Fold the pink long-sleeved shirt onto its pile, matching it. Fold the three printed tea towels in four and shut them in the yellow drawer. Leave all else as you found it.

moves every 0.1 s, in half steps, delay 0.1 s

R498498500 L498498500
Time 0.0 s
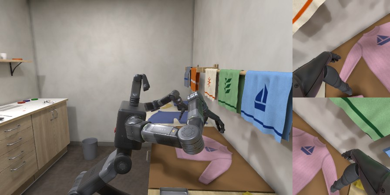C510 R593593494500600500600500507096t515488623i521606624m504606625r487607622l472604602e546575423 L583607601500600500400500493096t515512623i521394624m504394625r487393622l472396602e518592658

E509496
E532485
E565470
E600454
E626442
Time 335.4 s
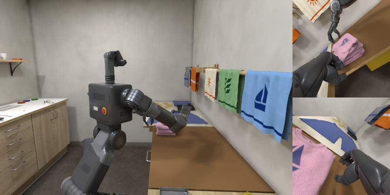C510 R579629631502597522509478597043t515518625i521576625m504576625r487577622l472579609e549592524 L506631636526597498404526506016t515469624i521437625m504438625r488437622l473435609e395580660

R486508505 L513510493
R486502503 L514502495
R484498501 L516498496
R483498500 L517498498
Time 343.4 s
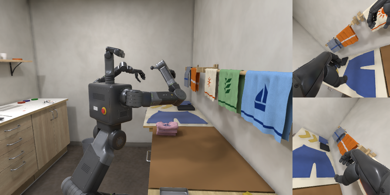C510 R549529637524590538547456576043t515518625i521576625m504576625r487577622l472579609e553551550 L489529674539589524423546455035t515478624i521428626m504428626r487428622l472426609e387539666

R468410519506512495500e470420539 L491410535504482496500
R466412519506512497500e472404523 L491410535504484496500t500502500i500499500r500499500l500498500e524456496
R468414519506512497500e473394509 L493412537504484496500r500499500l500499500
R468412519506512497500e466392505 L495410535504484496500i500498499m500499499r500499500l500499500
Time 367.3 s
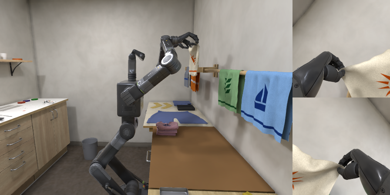C510 R590459580584553495553415497000t516542623i521557625m504557625r488549621l472553609e536496515 L594460646584554495446584503000t516457622i520443625m504444625r487440621l473447609e530515696

B465459502
B461454502
B458451502
L507502507500500500500 B459452501
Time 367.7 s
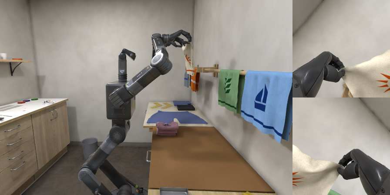C510 R571458562585553495553415497000t516542623i521557625m504557625r488549621l472553609e521496500 L575458627585553495447585503000t516457622i520443625m504444625r487440621l473447609e515514681

B462455501
B467461501
L502500500 B474470501
B483480501
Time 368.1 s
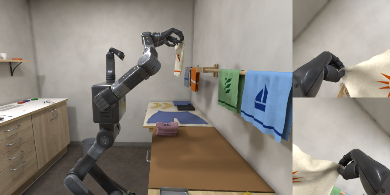C510 R555458546585553496553415497000t516542623i521557625m504557625r488549621l472553609e505496483 L559458611585553496447585503000t516457622i520443625m504444625r487440621l473447609e497516664

B492491501
hold
hold
hold
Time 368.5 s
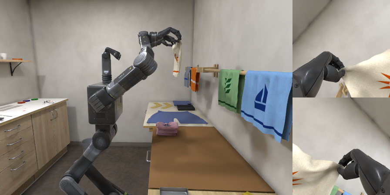C510 R553459543585553496553415497000t516542623i521557625m504557625r488549621l472553609e500496479 L556459609585553496447585503000t516457622i520443625m504444625r487440621l473447609e492516659

hold
hold
hold
hold
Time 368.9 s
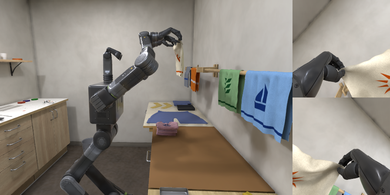C510 R553459543585553496553415497000t516542623i521557625m504557625r488549621l472553609e500496478 L556459609585553496447585503000t516457622i520443625m504444625r487440621l473447609e492515659

hold
hold
hold
hold
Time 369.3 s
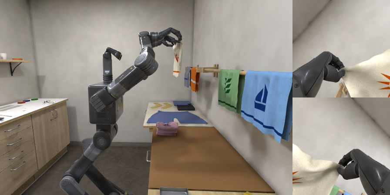C510 R553459544585553496553415497000t516542623i521557625m504557625r488549621l472553609e500496479 L557459609585553496447585503000t516457622i520443625m504444625r487440621l473447609e492516659

hold
hold
hold
hold
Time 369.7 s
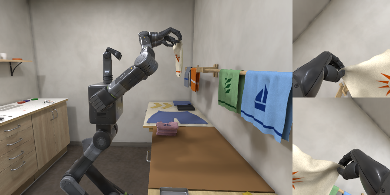C510 R553459543585553496553415497000t516542623i521557625m504557625r488549621l472553609e500496478 L556459609585553496447585503000t516457622i520443625m504444625r487440621l473447609e492515659

E498508
E492532
E484565
E476596
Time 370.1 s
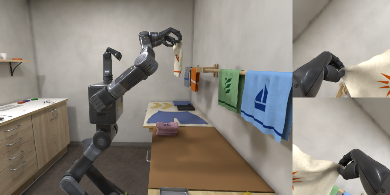C510 R553459544585553496553415497000t516542623i521557625m504557625r488549621l472553609e500496478 L557459609585553496447585503000t516457622i520443625m504444625r487440621l473447609e492515659

E472610
E474604
E481578
hold
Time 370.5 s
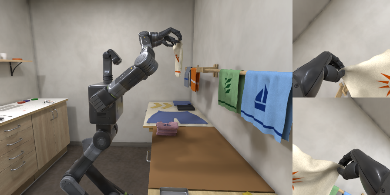C510 R553459543585553496553415497000t516542623i521557625m504557625r488549621l472553609e500496478 L557459609585553496447585503000t516457622i520443625m504444625r487440621l473447609e492515659

hold
hold
hold
hold
